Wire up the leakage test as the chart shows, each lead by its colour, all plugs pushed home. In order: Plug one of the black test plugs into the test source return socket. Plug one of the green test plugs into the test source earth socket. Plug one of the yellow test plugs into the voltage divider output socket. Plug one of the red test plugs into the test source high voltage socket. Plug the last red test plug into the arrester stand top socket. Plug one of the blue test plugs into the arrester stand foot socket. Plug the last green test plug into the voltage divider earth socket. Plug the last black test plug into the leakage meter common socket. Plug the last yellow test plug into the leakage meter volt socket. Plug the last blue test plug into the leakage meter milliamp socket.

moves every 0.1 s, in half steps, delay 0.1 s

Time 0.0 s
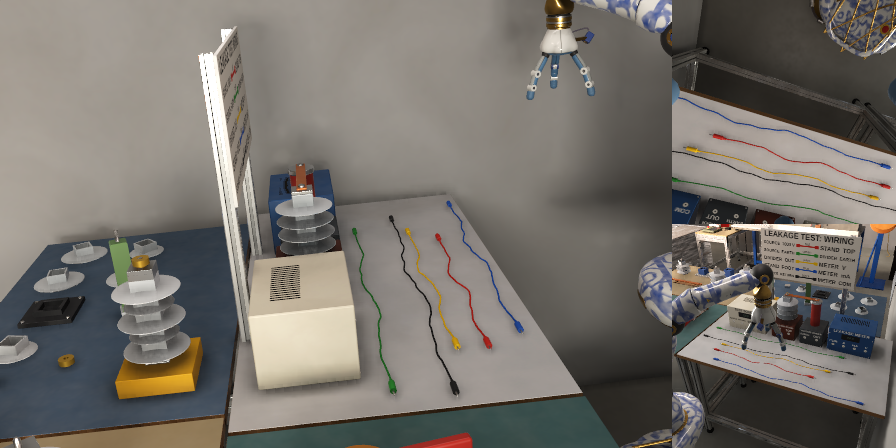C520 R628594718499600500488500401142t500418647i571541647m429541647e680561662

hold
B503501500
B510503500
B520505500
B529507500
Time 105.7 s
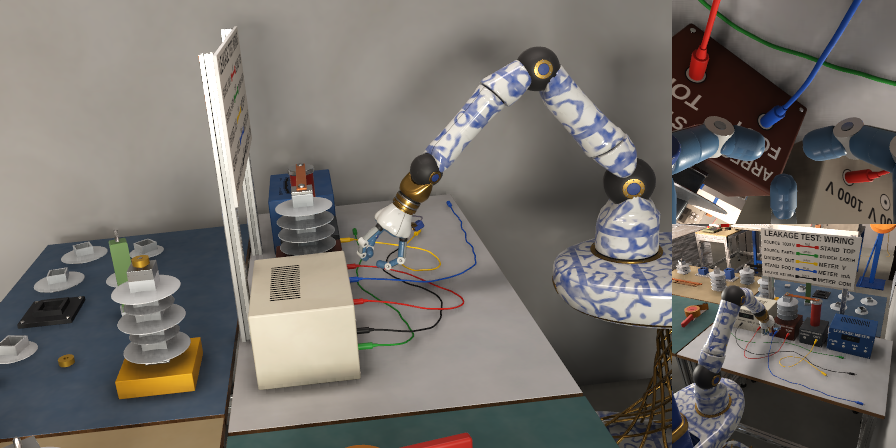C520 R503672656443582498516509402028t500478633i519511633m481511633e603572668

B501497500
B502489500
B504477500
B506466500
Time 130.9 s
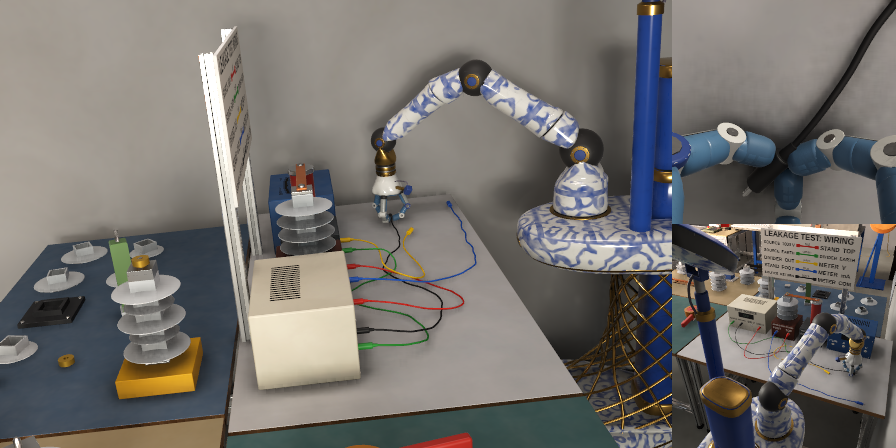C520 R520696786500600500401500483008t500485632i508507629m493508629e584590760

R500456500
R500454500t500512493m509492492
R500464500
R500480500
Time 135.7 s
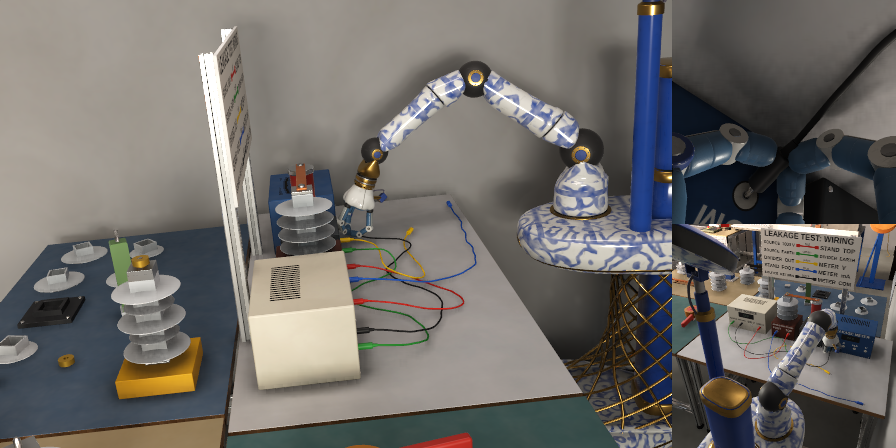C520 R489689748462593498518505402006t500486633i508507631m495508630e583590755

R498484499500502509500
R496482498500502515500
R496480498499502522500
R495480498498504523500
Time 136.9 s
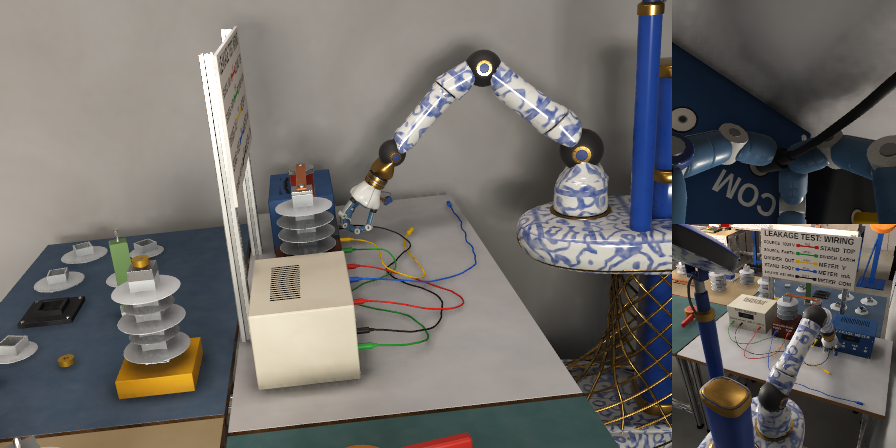C520 R489685748443582499513508401006t500486633i508506631m497509630e588583752

hold
hold
R492498499
R490498498
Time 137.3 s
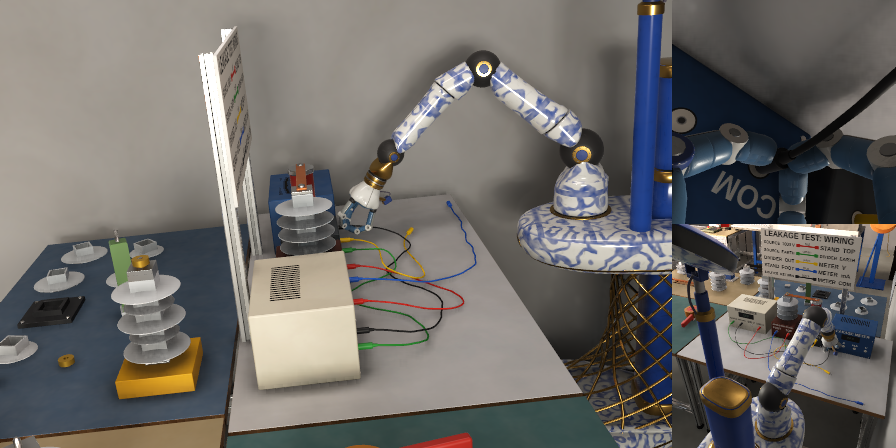C520 R488685748444583499513508401006t500486633i508506631m497509630e587583752

R486498498
R482498496
R480498496
R482498496
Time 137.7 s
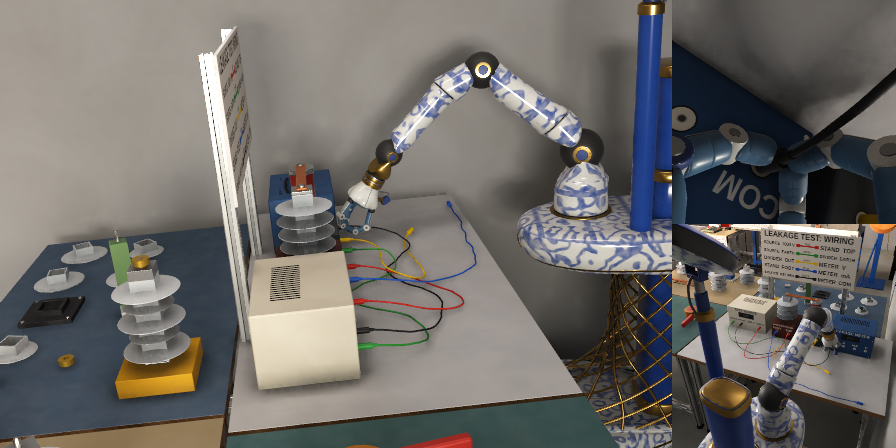C520 R487685748444583499513508401006t500486633i508506631m497509630e587584752

hold
hold
R488496497
R492498499
R496498498
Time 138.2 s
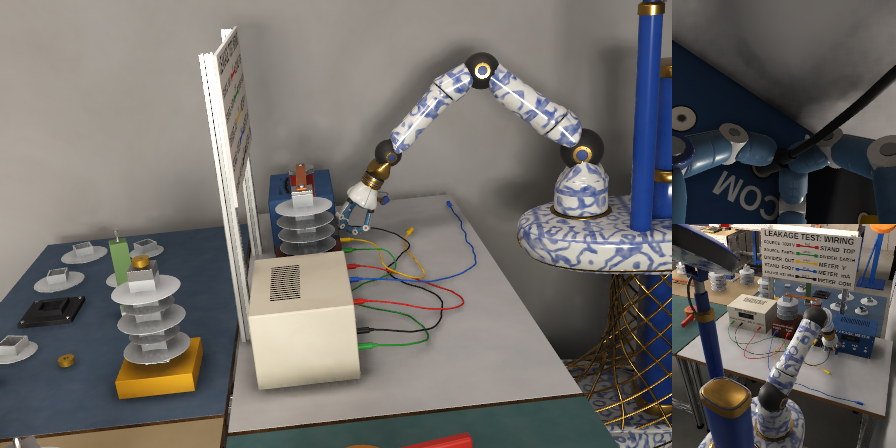C520 R487685748444583499513508401006t500486633i508506631m497508630e586584752

R500498500
R504498502
R504498500
R504498500
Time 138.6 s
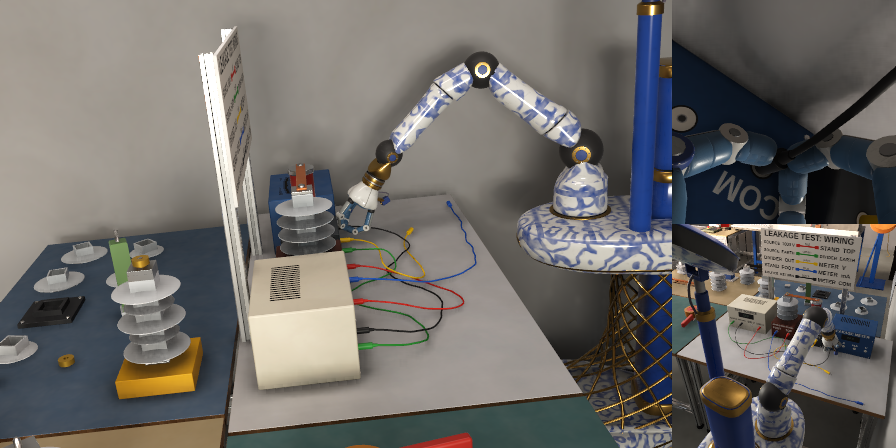C520 R487685748444583499513508401006t500486633i507506631m497508630e587584752

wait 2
Rt500516489i485489486m512489487
Rt500507494i495495494m502495494
R503498499t500496499i507502500m490502500
Rt500492500i512505502m486505502
Rt500492500i513505503m486505503
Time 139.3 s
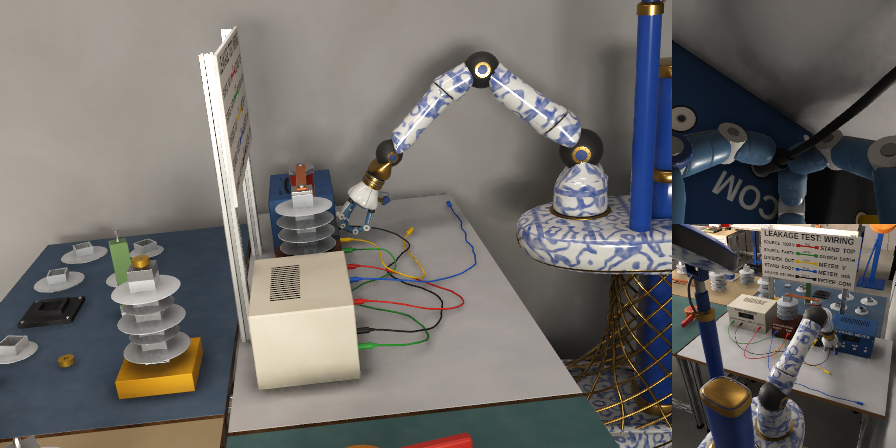C520 R487685748444583499513508401008t500484633i508507630m494509630e587584752

Rt500495500m489502503
Rt500499499i503501500m491501502
Rm490500503
Rt500501500m490500503
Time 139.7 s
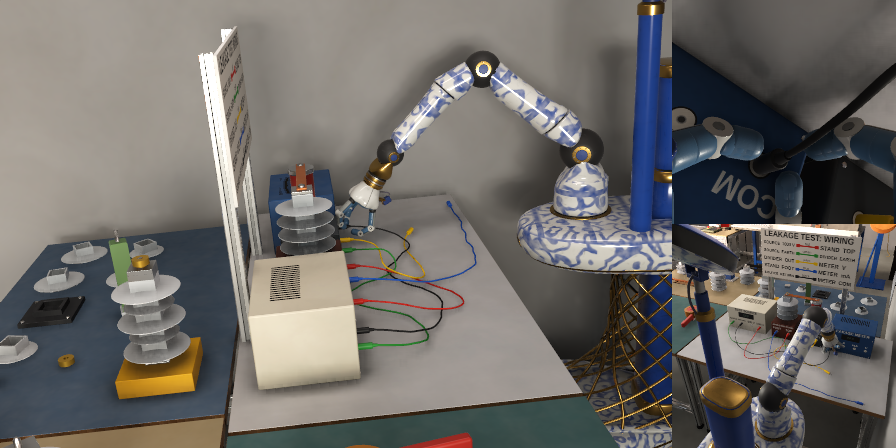C520 R488685748444583499514508401026t500477632i520511632m485512631e587583752

Rm489500503
Rm489500503
R496498498m488500504
R496498498m488500504
R499498497m488500504
R503490497m488500504
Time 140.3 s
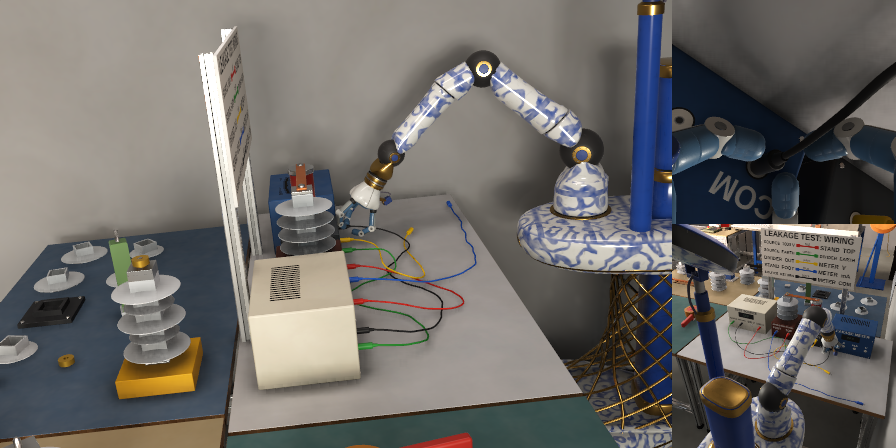C520 R489685748444583499514508401027t500478633i519511632m483511632e587583752

R510480498m488501504
R518466499
R528452501m494501502
R534448502m503500499
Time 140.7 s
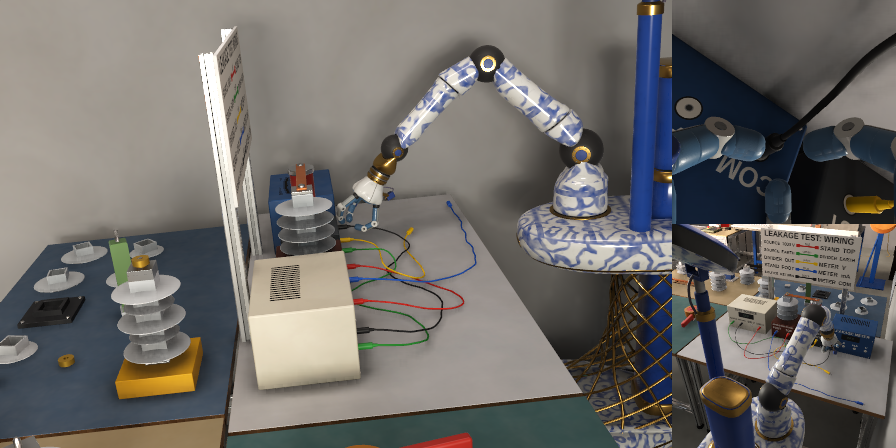C520 R491680747443582499513508401034t500478633i519511632m472511635e590580751

R530454500m508500498
R520470500m508500497
R508486501m506500498
hold
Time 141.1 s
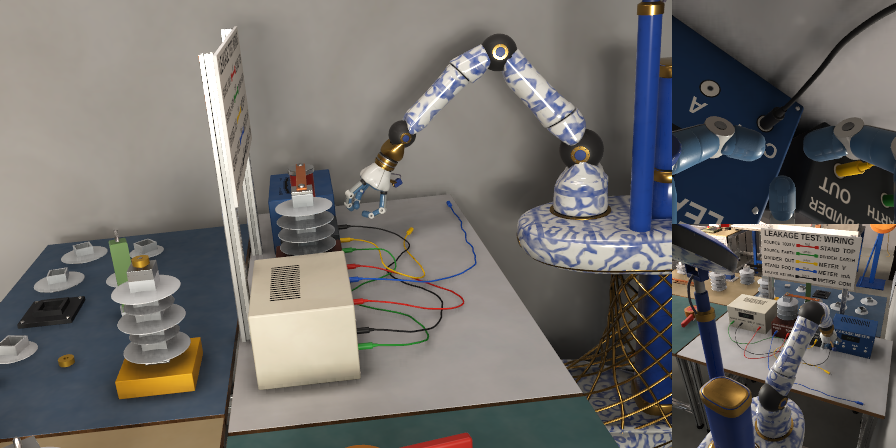C520 R497672747444583499513508401030t500478633i519511632m479511633e598574752

hold
R501498498
R503496499499504497500t500497500i502501500m498501500
R505494502499512497500
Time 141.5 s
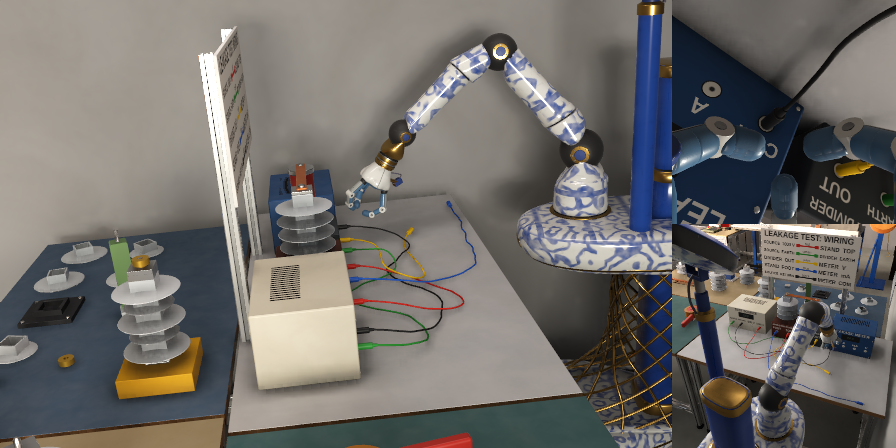C520 R497672748444583499513508401028t500478633i519511632m481511633e598573752

R511492505499524493500t500498500
R519492506499540488500
R523492508498552484500
R526494511498558484500
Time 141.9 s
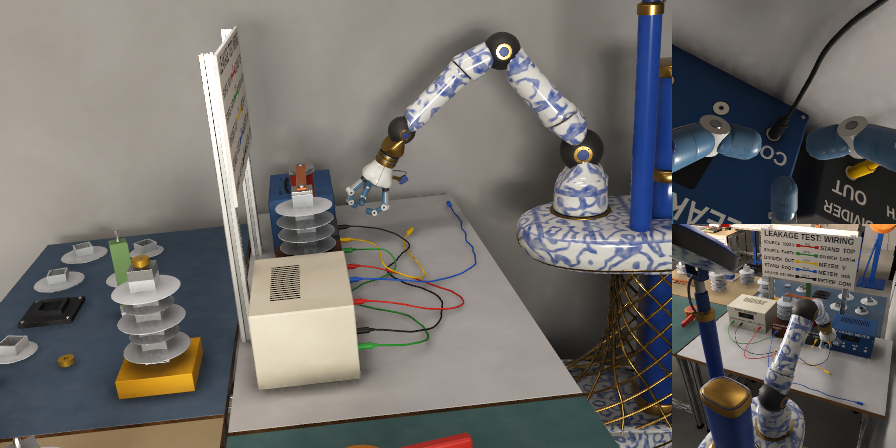C520 R500671749450586509492506400033t500475633i521512632m479512633e599572745

R527498514497562483500
R527502512494564484500
R526504511491564485500
R527506514489564486500
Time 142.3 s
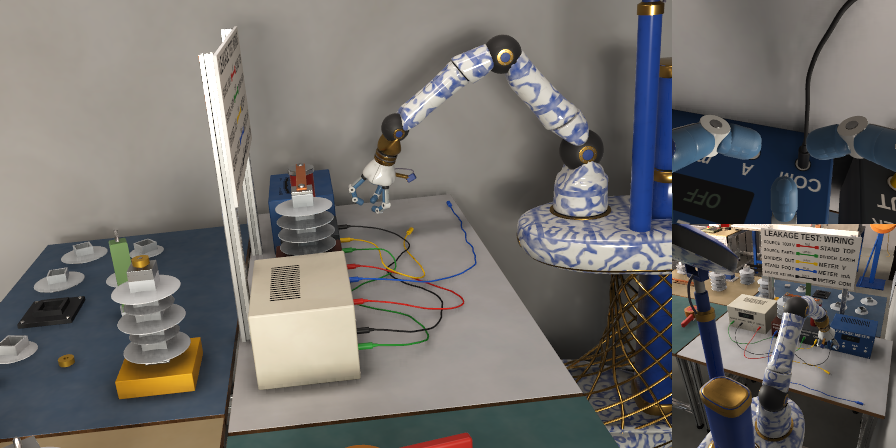C520 R506671752468592523451505413033t500475633i521512632m479512633e597572736

R527508514489562486500
R527508514486562487500
R527510514484562491500
R528510517484562493500
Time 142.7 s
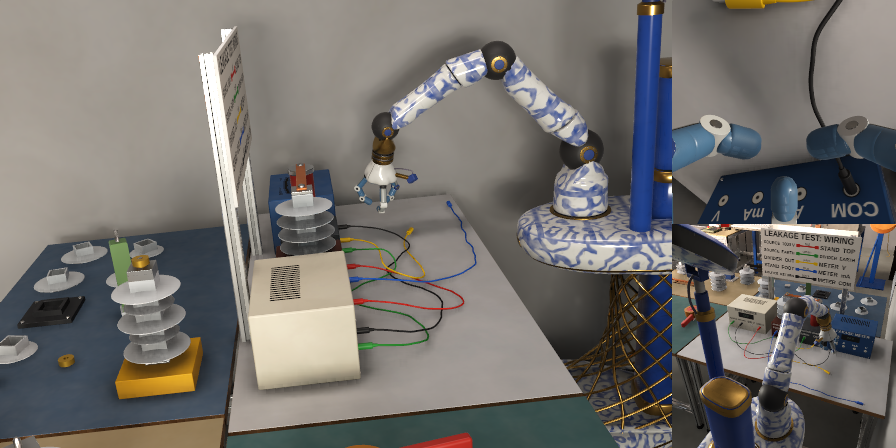C520 R512672754487596524418503443033t500475633i521512632m479512633e593576734

R528512515483562495500e488510503
R527510514482562496500
R527512514483560499500
R528516517483560499500
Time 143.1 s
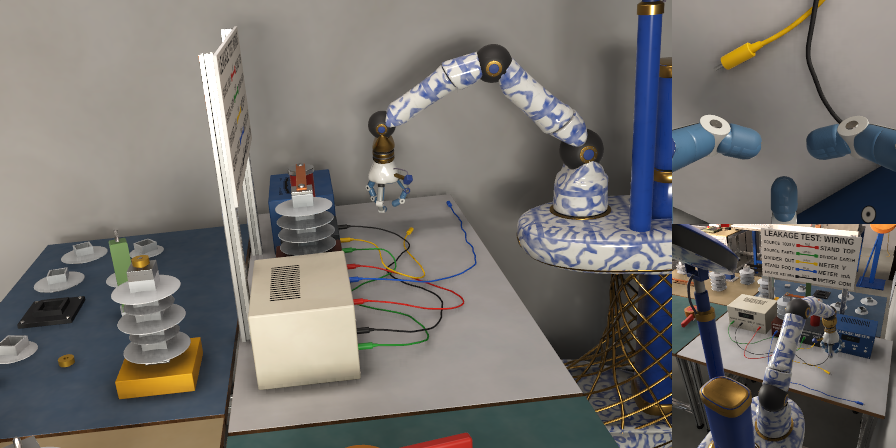C520 R518675757499599514401501484033t500475633i521512632m479512633e591578735

R527520514482558501500
R526524511485554504500
R522522510489542504500
R516520507492526503500
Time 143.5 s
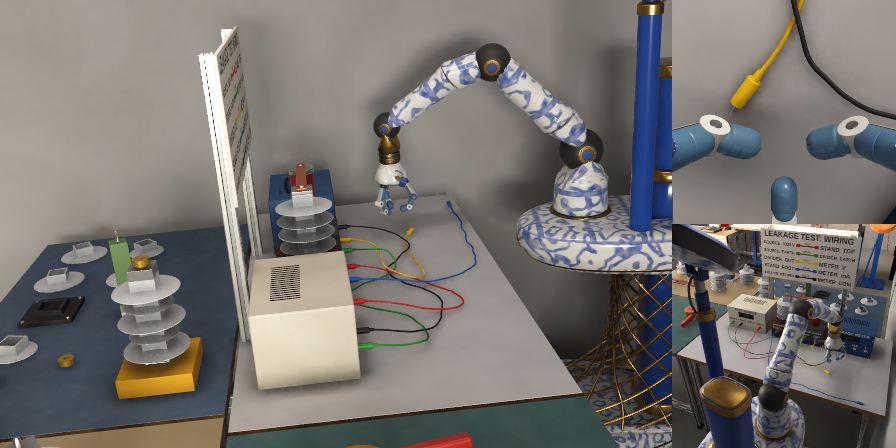C520 R524680759501600503403500525033t500475633i521512632m479512633e591577738

R508514506495512502500
hold
hold
hold
R506506496
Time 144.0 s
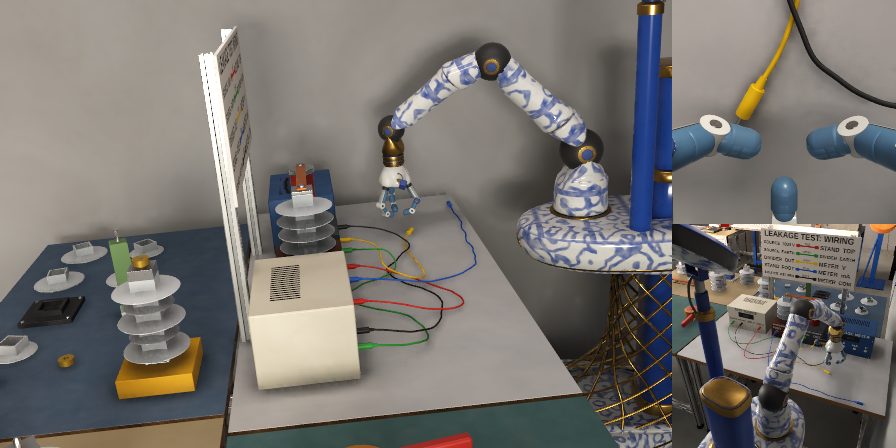C520 R525682760500600500406500533033t500475633i521512632m479512633e592577740

R512514492
R518526488
R522536486500502500500
R522544486
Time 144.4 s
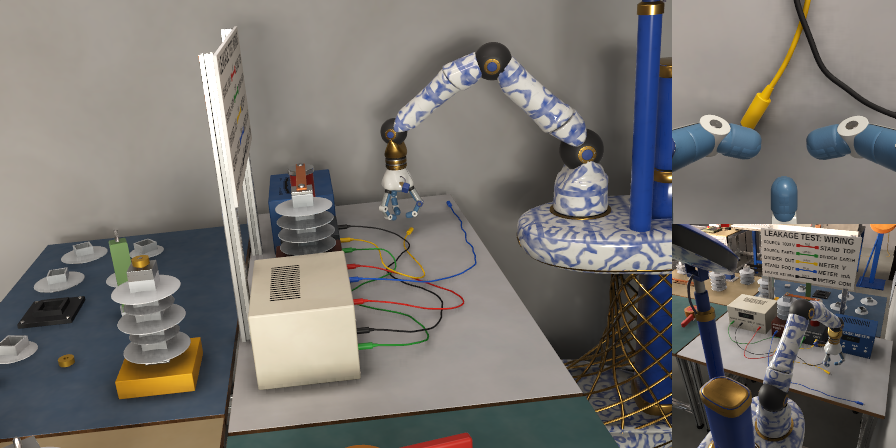C520 R528685759500600500405500533033t500475633i521512632m479512633e592577739

R517544490
R513538495
R508530497
R503520497
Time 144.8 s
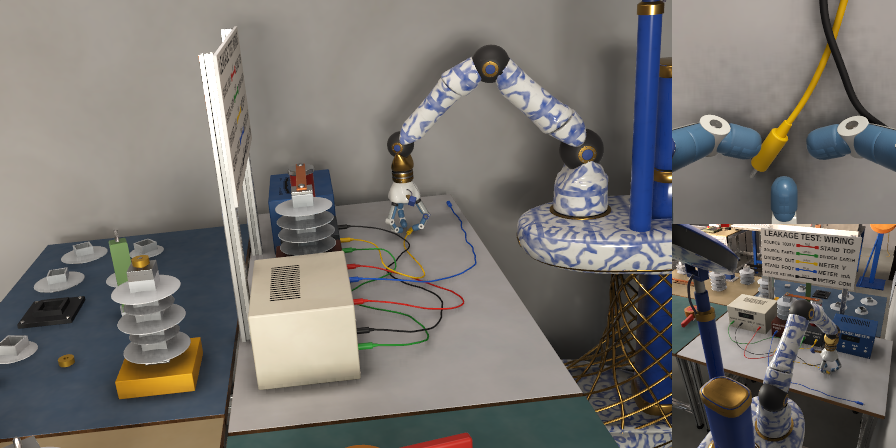C520 R531694757500600500406500534033t500475633i521512632m479512633e590579738

R501512498
hold
hold
R500502500t500506500i496498500m504498500
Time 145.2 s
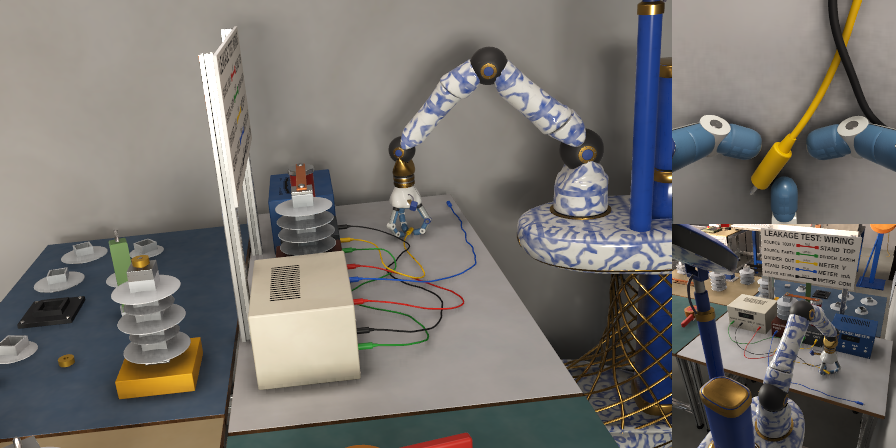C520 R532696756500600500406500534033t500476633i521512632m479512632e589579738

R500500500
Rm504498500
R499500502t500503500i496498500m504498500
Rt500503500i496498500m504497500
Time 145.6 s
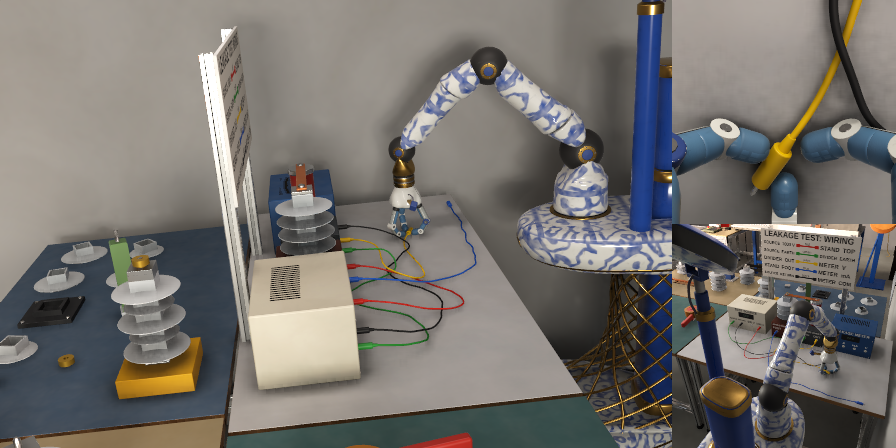C520 R532696756500600500406500534023t500481632i518510632m483510632e589579739

Rt500503500m504497500
Rt500499500i496498500m501499500
Ri496498500m499500500
Ri496498500
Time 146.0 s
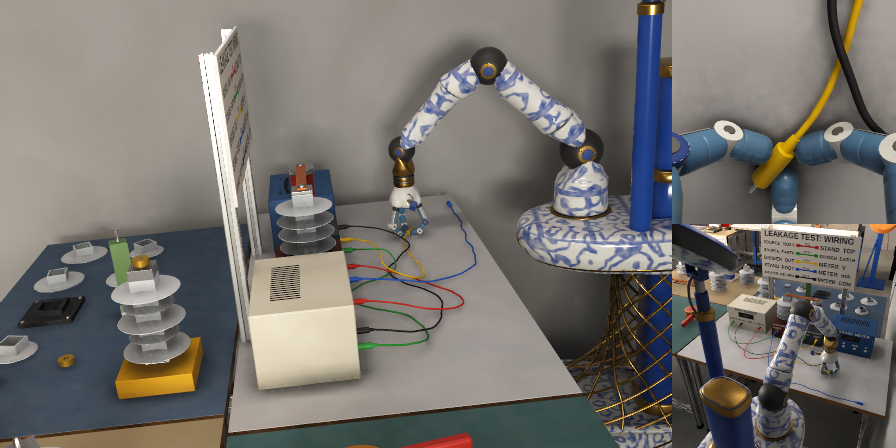C520 R531696757500600500406500534017t500482633i513508632m485509633e589580739

Ri496497500
Rt500501500i500499500m501500500
Rt500507497i493496495m508495495
Rt500513492i487492488m516491488
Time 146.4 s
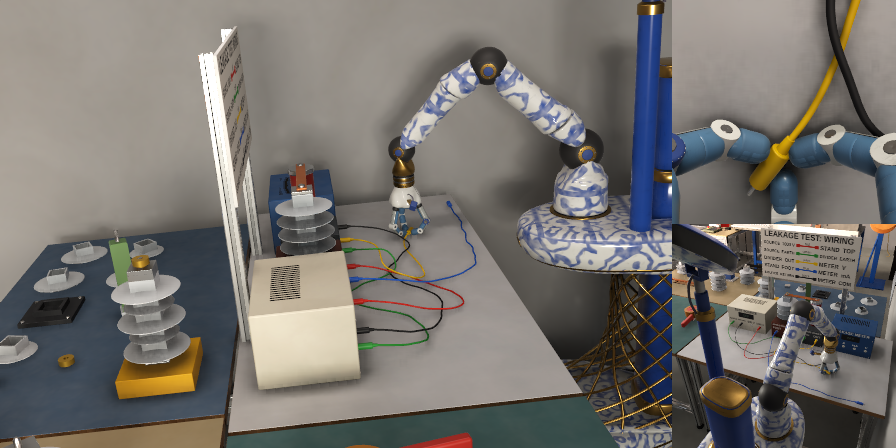C520 R531696757500600500406500534016t500482632i510506632m485509632e589580739

R500498500t500515489i482489483m519489484
R500494500t500515490i484489485m516490487
R500486500i486489487m513490489
R500470500
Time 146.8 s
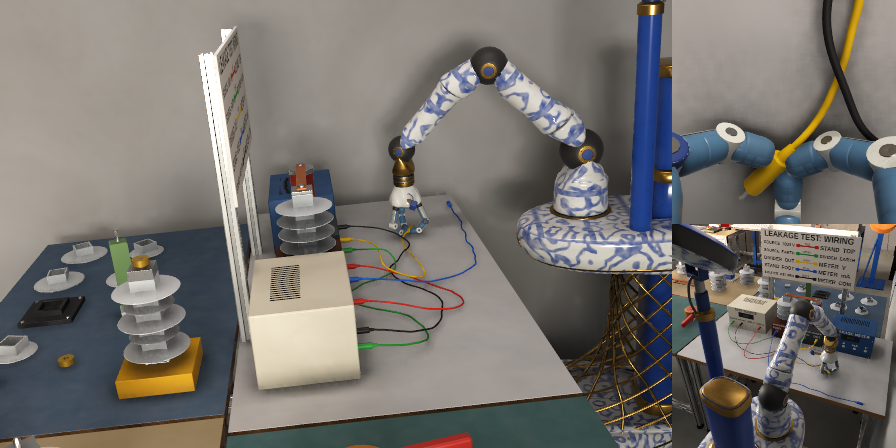C520 R532696757500600500406500534006t500485631i506506629m493507628e589579739

R500456500t500515491i485489487
R500454500m513489488
R500464500
R500480500t500516490i484488485m514489487
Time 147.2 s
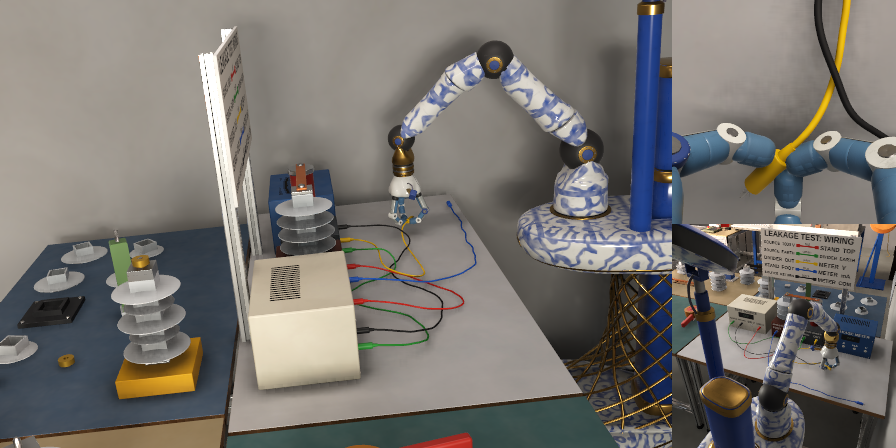C520 R532687757500600500406500533006t500485631i506506630m493507629e593576738

R500492500
hold
hold
R498490505503492499500
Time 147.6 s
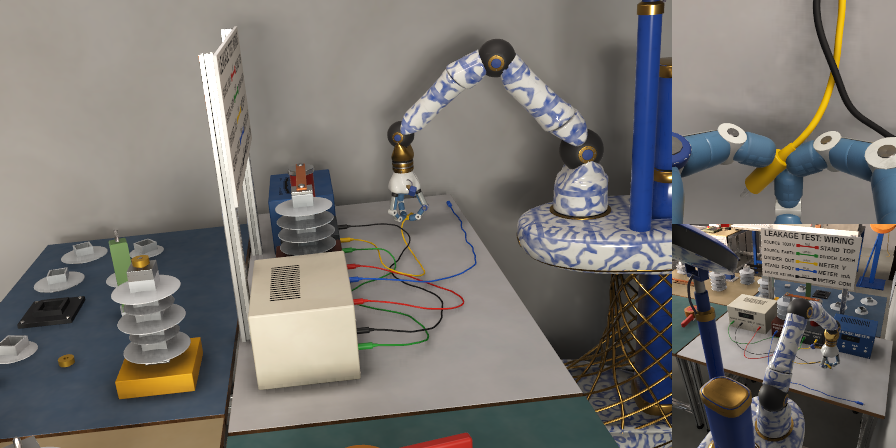C520 R532686757500600500406500533006t500485632i506507630m493507630e594575738

R495478511503478497500
R490468522506460496500
R486464531508446497500
R480468541512436499500
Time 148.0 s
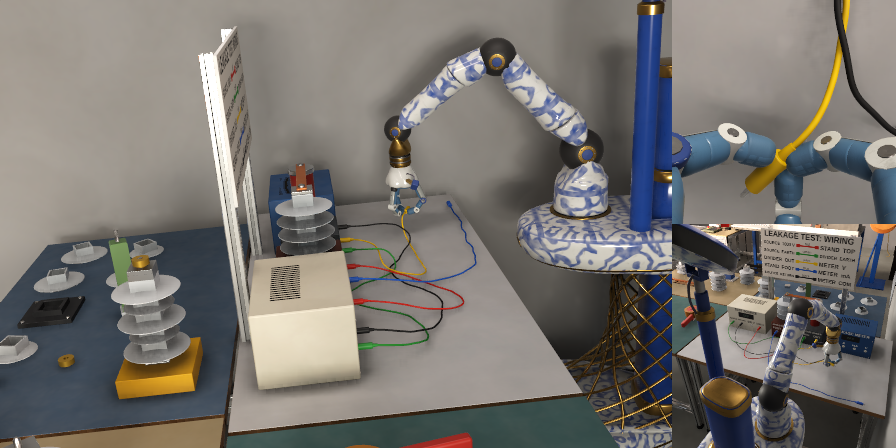C520 R530681760501600503401501514006t500485632i506507630m493507630e595574739

R476478549512432499500
R474488550512432499500
R472492553513432501500
R470496552513430506500
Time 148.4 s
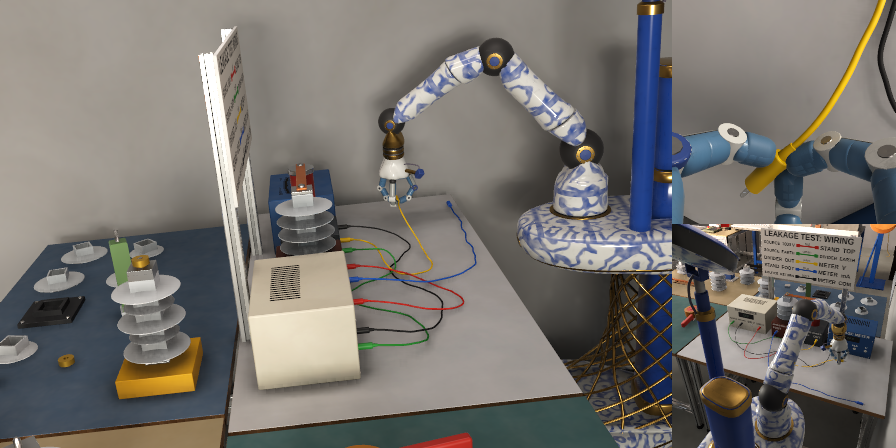C520 R525677770498599512406502465006t500485632i505507630m493507630e594575743

R468502552511430505500
R467506551510432507500
R466508548509432509500
R465510546509430510500
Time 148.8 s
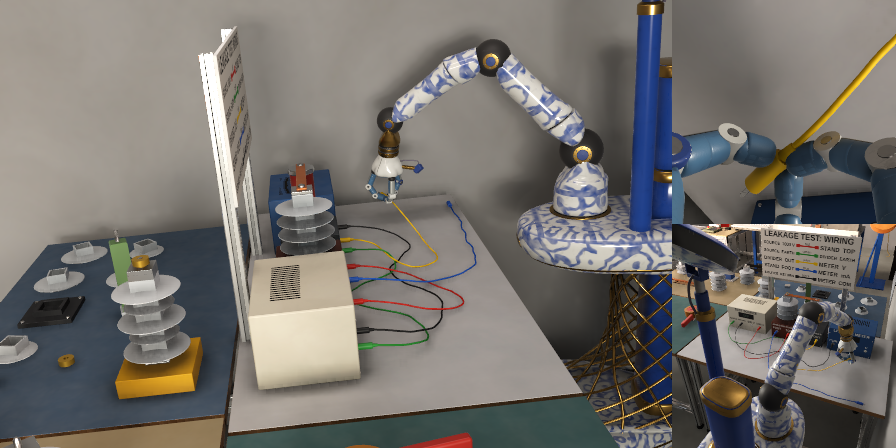C520 R518677781487598516434504425006t500485632i505507630m493507630e594576750

R461514544508430512500
R457518542506432511500
R456520540505432513500
R450524533502434514500
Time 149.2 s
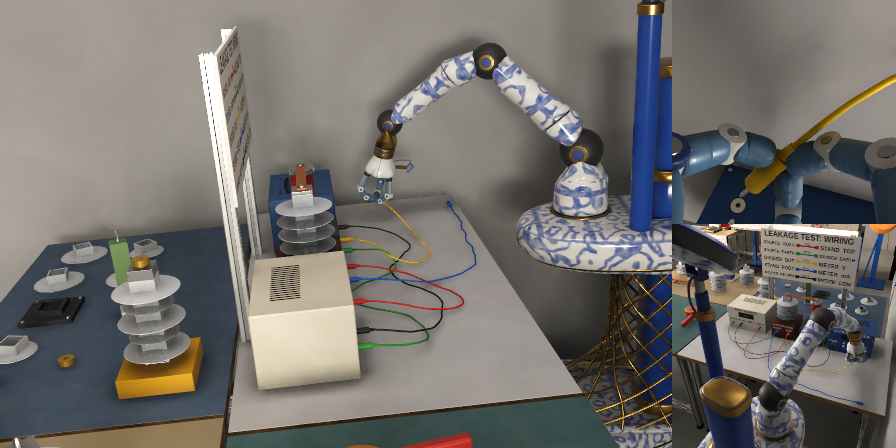C520 R509680790473596511478505403006t500485632i505507630m493507630e593580761

R446528529501438513500
R445530521500452511500
R447528516499466508500
R460522506
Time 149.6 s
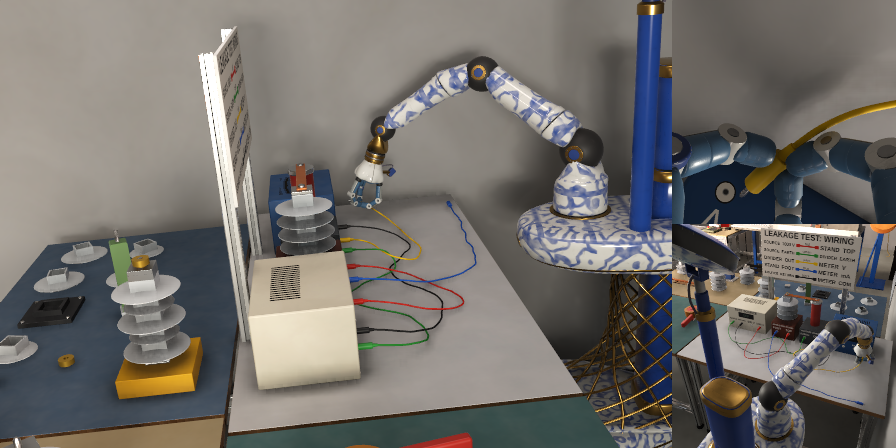C520 R498686795464593500518506402006t500485632i505507630m493507630e591591775

R475514502499494502500
R490506498
hold
R500500500501502503500
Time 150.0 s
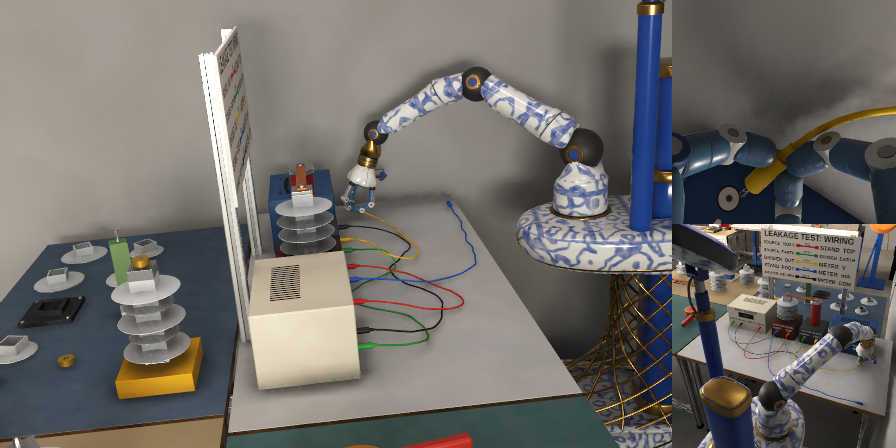C520 R493688796464593497523506403006t500485632i505507630m493507630e588598778

hold
hold
R494500499
R486500498
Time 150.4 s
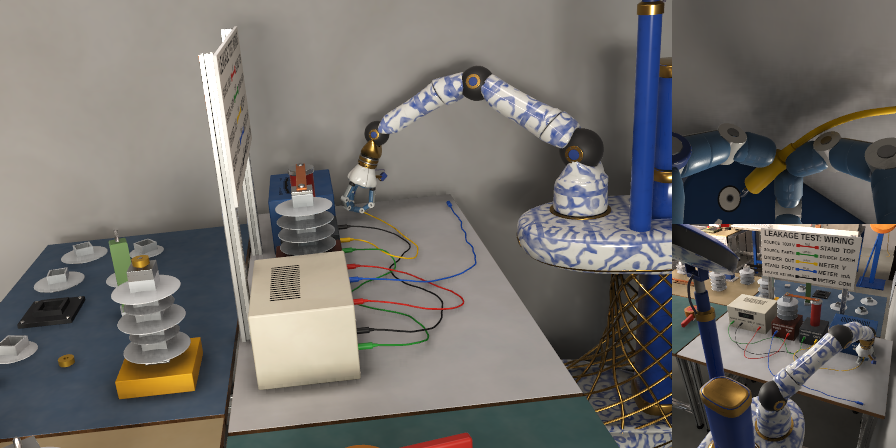C520 R493688796463593498522507403006t500485632i505507630m493507630e588597778

R478502499498500499500
R475504498
R477504497
R482504496
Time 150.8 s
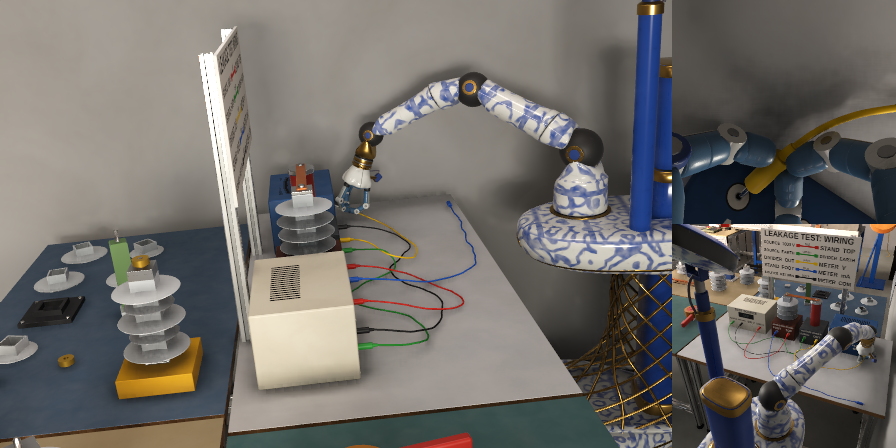C520 R488689795463593497522506403006t500485632i505507630m493507630e585601778

R488502497
R492500499
R494498499
hold
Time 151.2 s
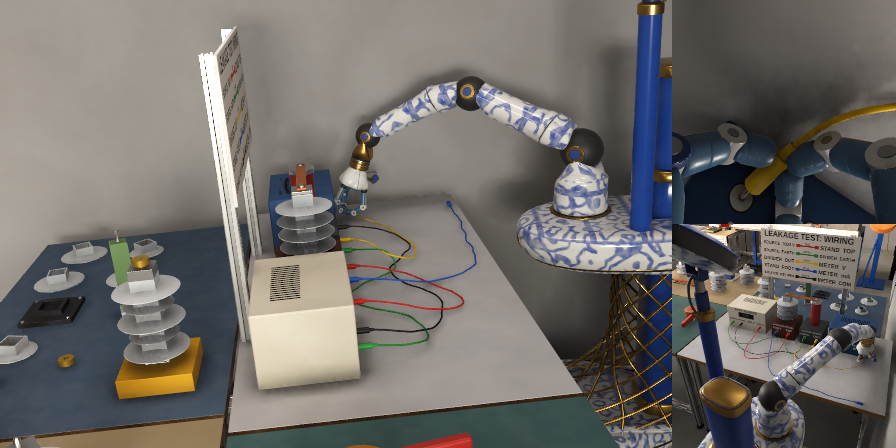C520 R487690795463593497522506403006t500486632i506507630m494507630e583604777

hold
hold
R496494498501500503500
R497492501
R497488501500500504500
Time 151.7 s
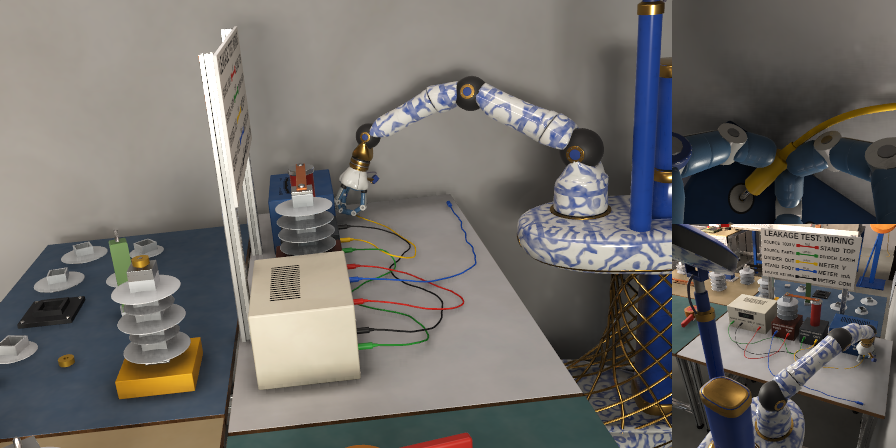C520 R486690795462593497522506403006t500486632i506507630m494507630e584603777

R497486501499502508500
R498482499498502514500i483487484m514488486
R496480498500502520500
R495480498499504522500
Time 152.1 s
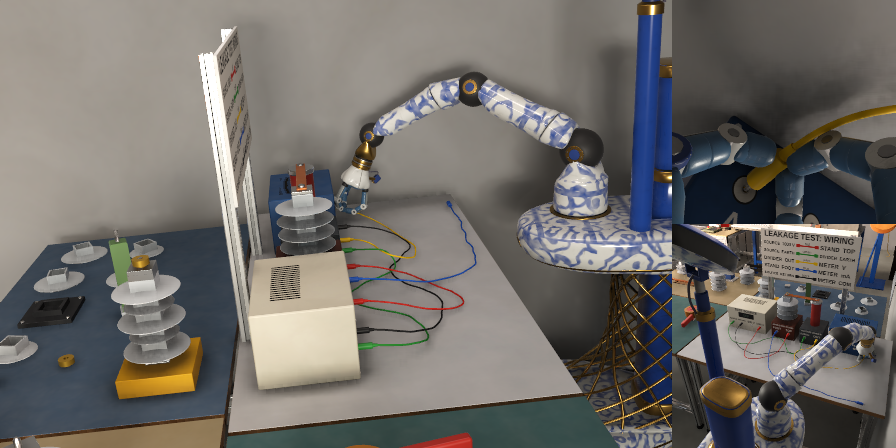C520 R487688795458591497521506402006t500486632i506507631m494508630e586600778

R494480499498504523500t500517489m514487485
R494484499499502522500
R496488500499502517500
hold
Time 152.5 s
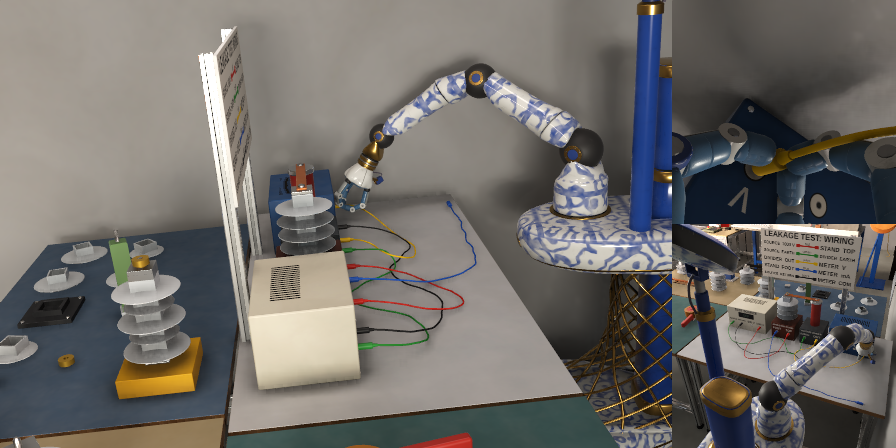C520 R486685795445583498517509402006t500485633i506507631m495508631e591596781

R495498498500500500500
R495500498
R495500498502500496500
hold
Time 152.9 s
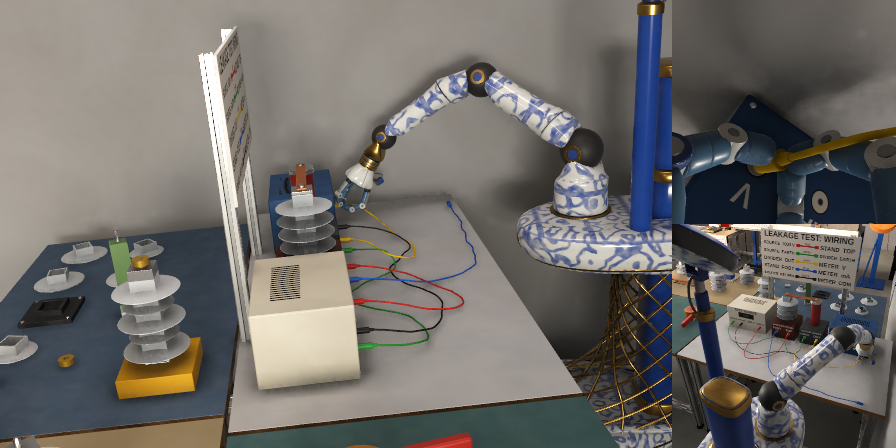C520 R486685795443582498517509402006t500485633i506506631m495508630e591596781

hold
R492500499
R490500498
R486498496
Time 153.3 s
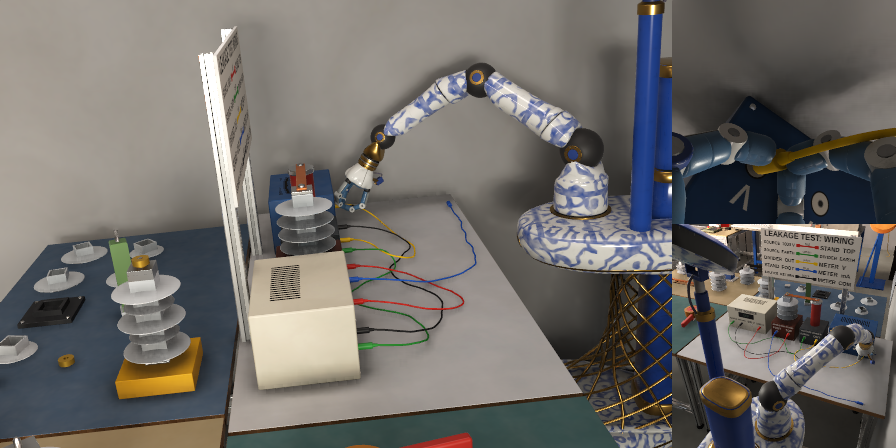C520 R485685795444583498517509402006t500485633i506506631m495508630e591596781

R482496496
R482496496
R484498497
hold
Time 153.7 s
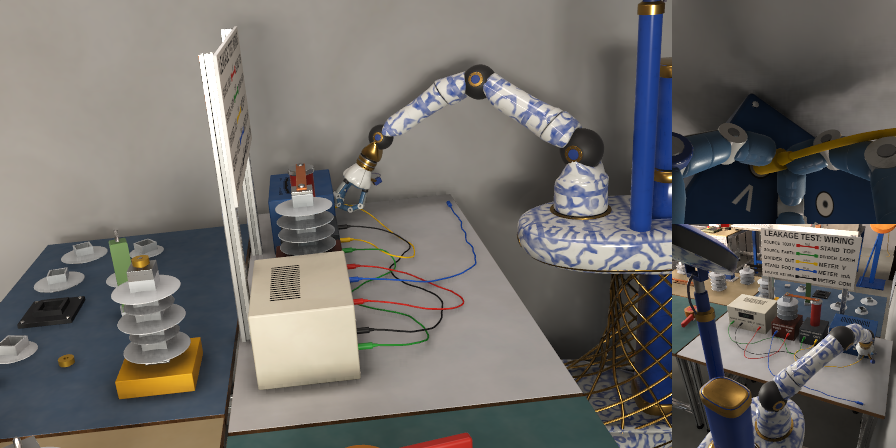C520 R484685795444583499517509402006t500485633i506506631m496508630e590597780

hold
R491498496
R493498497
R498498499
R502498501
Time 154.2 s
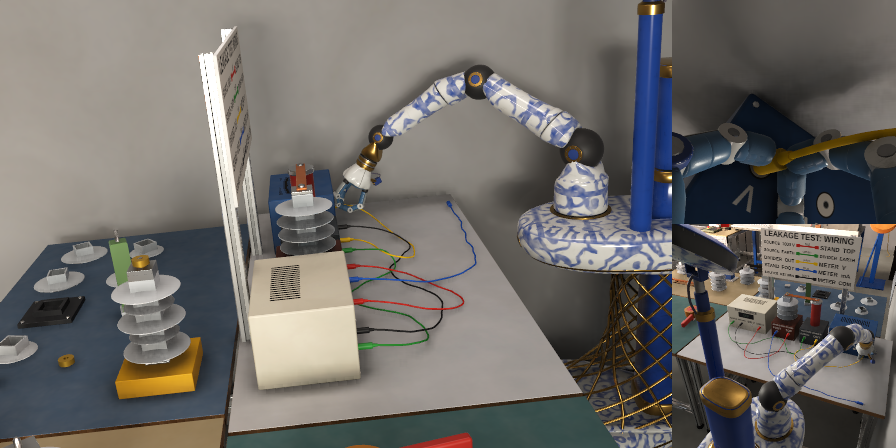C520 R484685795444583499517509402006t500485633i506506631m496508630e590597780

R504498500
R504498500
R504498500
hold
